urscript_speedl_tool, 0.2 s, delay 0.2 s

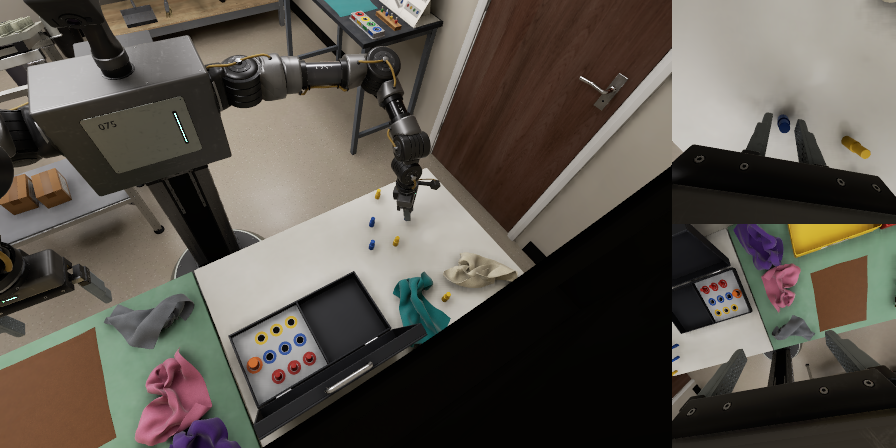R -394 532 176, 0 100 0, -89 0 -45, 110. L 293 956 676, 24 97 -8, -32 0 -95, 32. Base. Camera 1835, 4 84 55, 100 -5 0

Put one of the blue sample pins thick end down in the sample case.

speedl(in_tool([0.000, 0.000, 0.000, 0.00, 0.00, 0.00]), a=5) # right
rq_move(0) # right
speedl(in_tool([-0.001, 0.001, -0.001, 0.00, 0.00, 0.00]), a=5) # left
rq_move(189) # left
set_base([0.000, 0.000, 0.00])
